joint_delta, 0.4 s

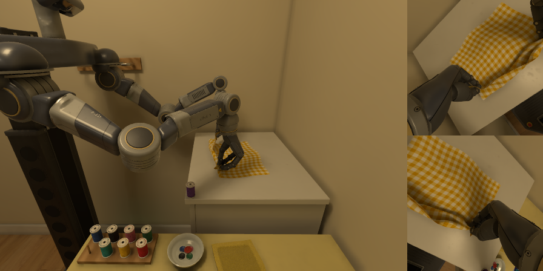R joints 8 70 -63 55 55 -92 38, 567 -39 138, -51 3 -86, 86 4 -51, 0, tips 12 37 125, 21 49 125, 3 49 126, -12 47 121, -28 49 109. L joints 10 56 -15 63 20 -112 3, 558 196 165, -53 -4 -85, -85 12 52, 0, tips 16 -48 123, 23 -56 127, 3 -45 124, -12 -47 122, -28 -49 109. Torso joints 560. Camera 518 -667 516, -3 92 -39, 100 2 -2

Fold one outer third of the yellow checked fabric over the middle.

R495509504467509511444501t505517494i499490497m501494497r500500500l500500500 L474584503270502563482500t503473485i496522491m502506496l500500500
